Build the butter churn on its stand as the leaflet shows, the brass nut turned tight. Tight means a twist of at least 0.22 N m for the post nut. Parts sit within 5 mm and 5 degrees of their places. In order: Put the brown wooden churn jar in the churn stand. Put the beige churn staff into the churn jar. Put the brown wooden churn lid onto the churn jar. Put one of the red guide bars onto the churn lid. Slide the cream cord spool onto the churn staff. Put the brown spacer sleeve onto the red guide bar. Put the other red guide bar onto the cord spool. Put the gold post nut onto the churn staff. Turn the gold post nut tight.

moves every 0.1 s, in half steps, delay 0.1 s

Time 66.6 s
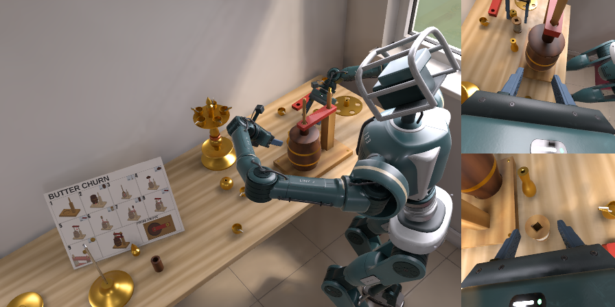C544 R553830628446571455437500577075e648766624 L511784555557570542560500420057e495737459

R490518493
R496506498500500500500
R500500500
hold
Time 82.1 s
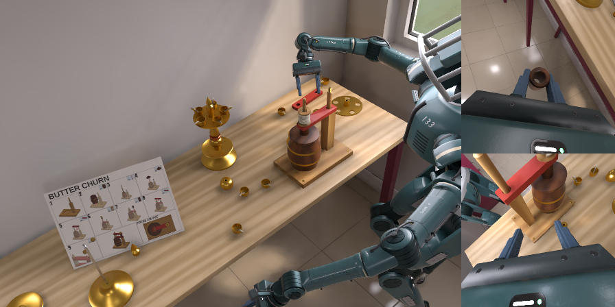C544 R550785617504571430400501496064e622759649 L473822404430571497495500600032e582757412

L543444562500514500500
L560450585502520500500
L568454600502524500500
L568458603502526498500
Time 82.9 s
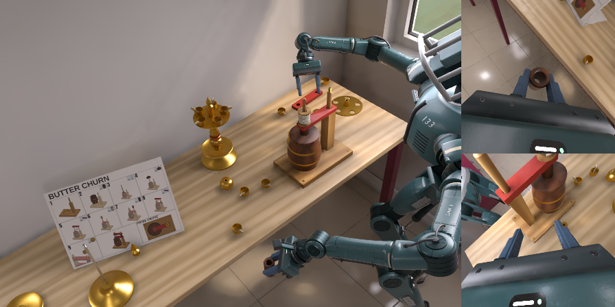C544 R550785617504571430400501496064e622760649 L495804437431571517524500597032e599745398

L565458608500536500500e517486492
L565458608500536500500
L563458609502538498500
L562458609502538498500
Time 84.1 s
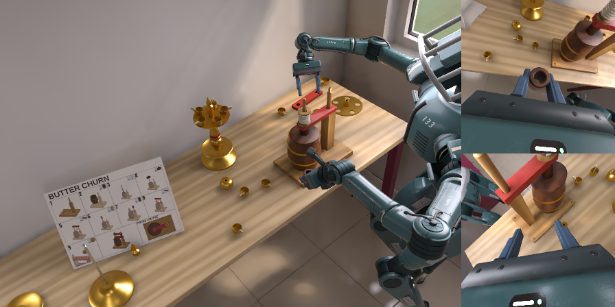C544 R550785617504571430400501496064e622760649 L534778504464571561586500550032e591734405

L554462611502538500500
L554460611500538502500
L551460609500538502500
L549460610500536500500
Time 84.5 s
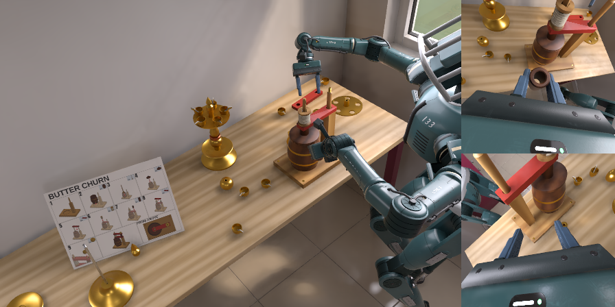C544 R550785617504571430400501496064e622760649 L546770527482571568597500525032e580728418

L544458611502534500500e453480593
L542458614502534500500
L538456612502532500500
L534458613500530500500
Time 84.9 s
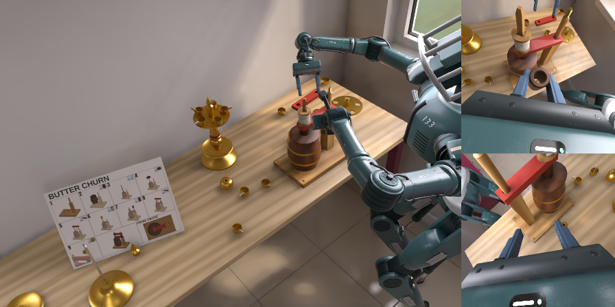C544 R550785617504571430400501496064e622759649 L556761550500571571600500500032e570724437

L528458615500528502500
L526458615500528502500
L524458614502526502500
L521460610502522500500
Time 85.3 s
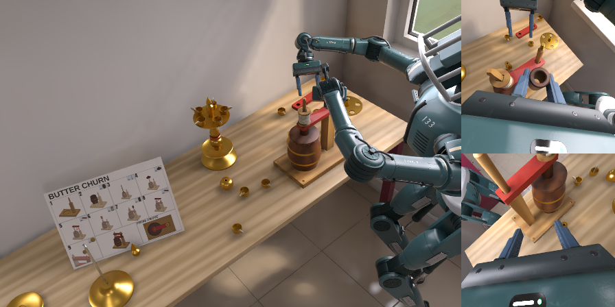C544 R550785617504571430400501496064e622759649 L562753573515571569598500478032e565724462

L516478591500516500500
L513494565500512500500
L506502534
hold
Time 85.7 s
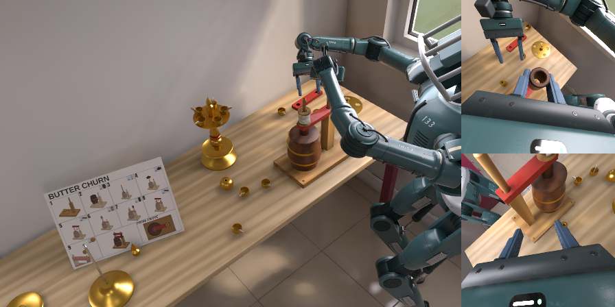C544 R550785617504571430400501496064e622759649 L566748592525571566594500465032e567725484

hold
hold
hold
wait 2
L498500500
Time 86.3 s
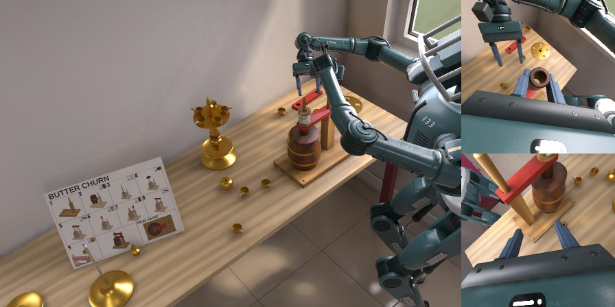C544 R550785617504571430400501496064e622759649 L566748594525571566593500464032e567725485

hold
L498500500
hold
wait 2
L505510497502500502500e498496490
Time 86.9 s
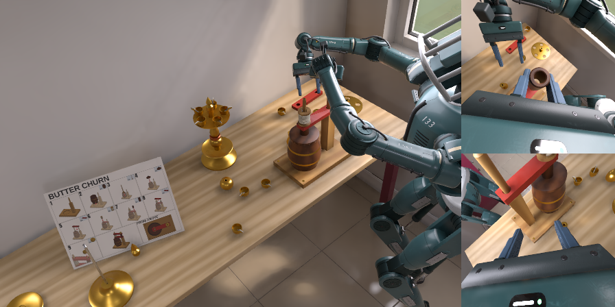C544 R550785617504571430400501496064e622759649 L566748594525571566593500465032e567725486

L511520495
L509526496
L504528499
L500530500
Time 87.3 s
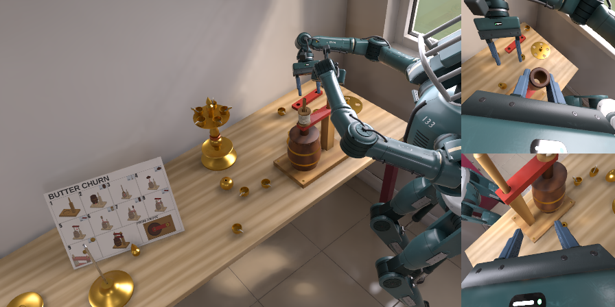C544 R550785617504571430400501496064e622759649 L568751593524570567594501465032e567726483

L500532500
L500536500
L500544500
L503564497
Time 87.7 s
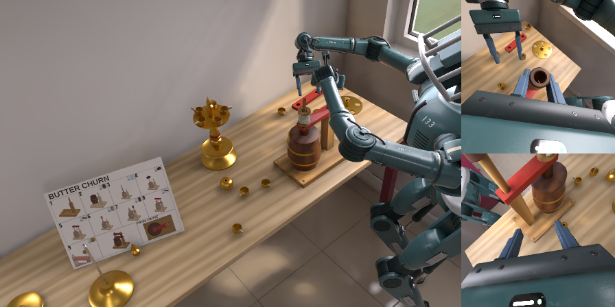C544 R550785617504571430400501496064e622759649 L567758593524570568594502465032e565728483

L505568497498502498500
L505556495
L507544496
L507534494
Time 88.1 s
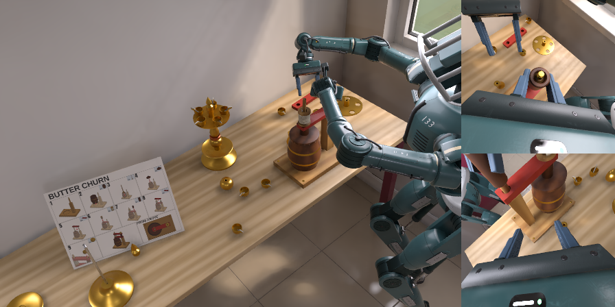C544 R550785617504571430400501496064e622759649 L567770594524570568594502465032e564734482

L507526494
L507518494
hold
hold
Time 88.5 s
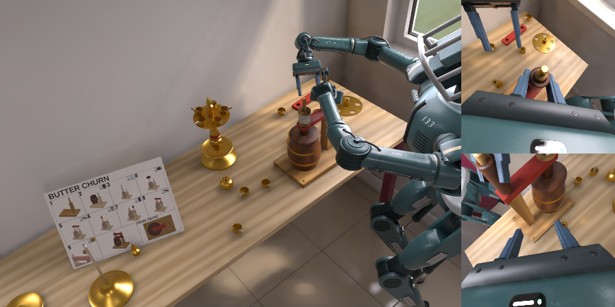C544 R550785617504571430400501496064e622759649 L567774594524570568594502465032e563737482

hold
L502498500500500500500
hold
hold
L502500498
L500500500
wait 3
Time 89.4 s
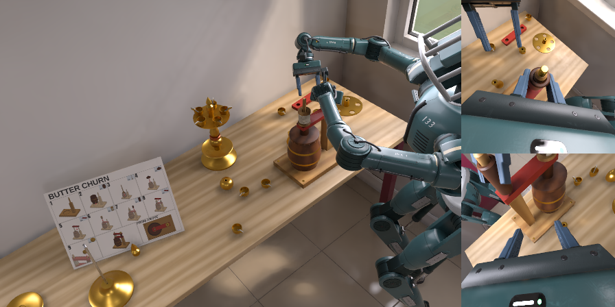C544 R550785617504571430400501496064e622759649 L567774594524570568594502465032e563737482

R500500500500500500503 L500500500500500500520
hold
hold
hold
hold
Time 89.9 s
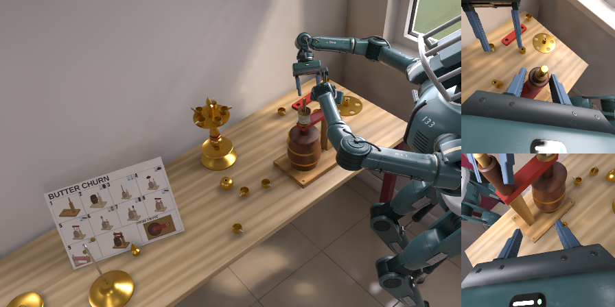C544 R550785617504571430400501496067e622759649 L567774594524570568594502465051e563737482

hold
R501504506500502500500 L500494498
R502516528504508501500 L505470493498502500500
R505528556510518500500 L508448482
R507542587518530498500 L515444449
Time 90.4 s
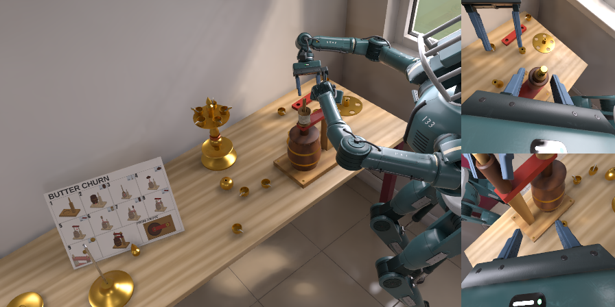C544 R550785618503571430400501497067e623760650 L567773594524570567594502465052e564736482

R509552603522538497500 L522454415
R510556608526544496500 L525470392
R511556610527548494500 L528482387502500498500
R511556612529552491500 L528490387
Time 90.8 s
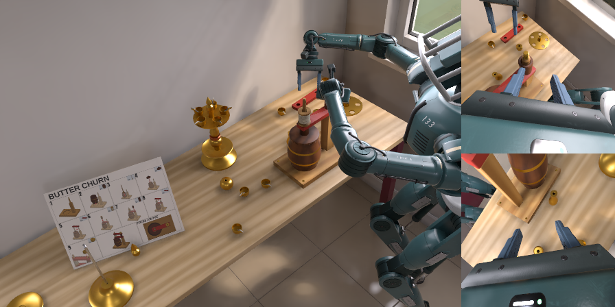C544 R552796639487581443403501523067e632759653 L571762578524570567593502465052e563730467

R511554610526552488500 L525492392
R512554610526550486500 L521494409500500500500e521496411
R514556610523548485500 L516496435
R514562608521542485500 L509498465
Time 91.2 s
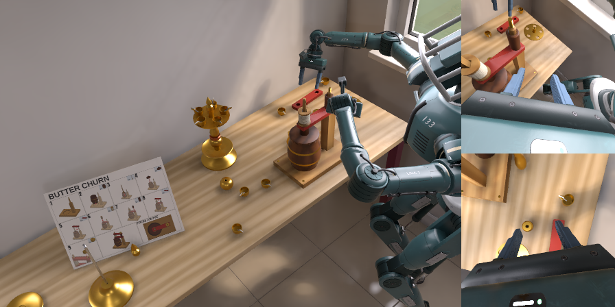C544 R555807662478591466418501557067e637758654 L576760556524570568594502465052e566730445

R510568592515536486500
R503568557510524490500
R497560521505512495500
R497534503 L502500500
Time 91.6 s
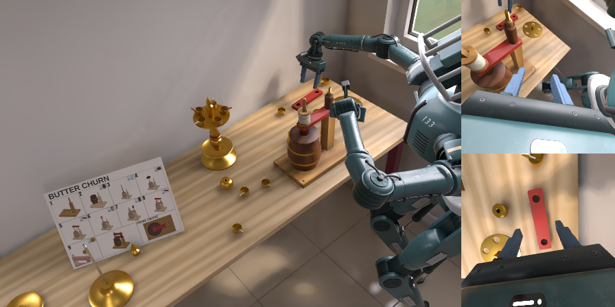C544 R557820681480596482435501576067e633761653 L577760552524570568594502465052e567729440

hold
hold
hold
R498500498
hold
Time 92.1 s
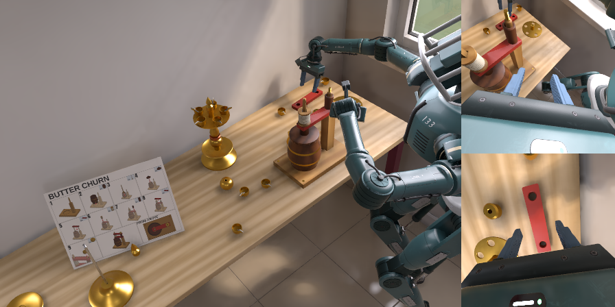C544 R557825681481597483436501577067e632762652 L577760552524570568594502465052e567729440

hold
R500504500
R499522496
R498542492502500500500
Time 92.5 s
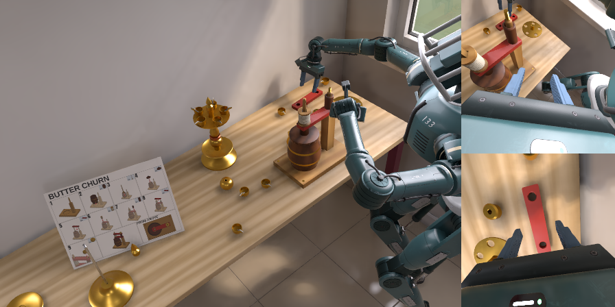C544 R557825681480597483436500577067e632762652 L577760552524570568594502465052e567729440

R496556491
R494558493
R495554495
R495544495
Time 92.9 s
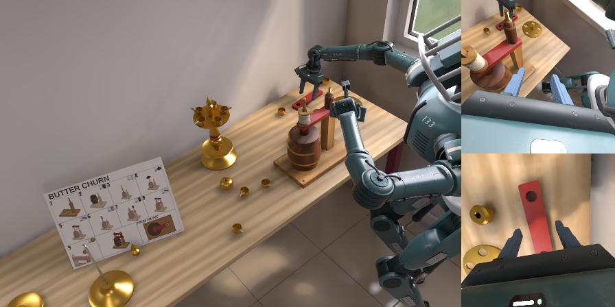C544 R556836679481597484436500577067e630766651 L577760552524570568594502465052e567729440

R497526497
hold
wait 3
R500502502500500500460
R500502502500500500460
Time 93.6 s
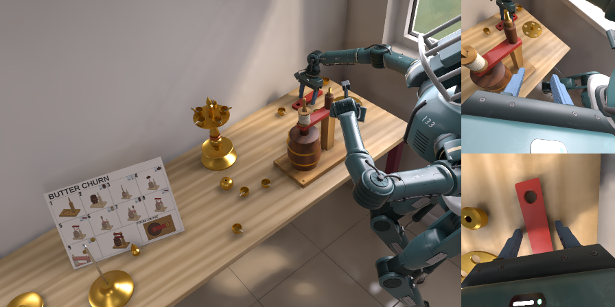C544 R555841679481597484436500577067e628769650 L577760552524570568594502465052e567729440

R500502502500500500460
R500502500500500500460
R500502498500500500460
R500502498500500500460
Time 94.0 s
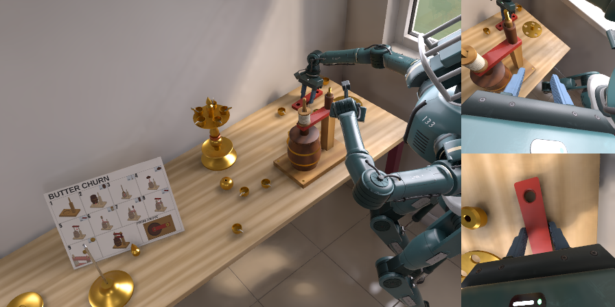C544 R555841679481597484436500577040e628769650 L577760552524570568594502465052e567729440

hold
hold
R500488500
R500466500
R498448502
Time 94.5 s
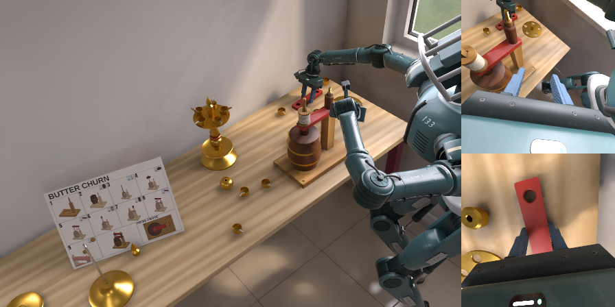C544 R555840679481597484436500577039e628769650 L577760552524570568594502465052e567730440

R498444500
R500458500
R500478500
hold
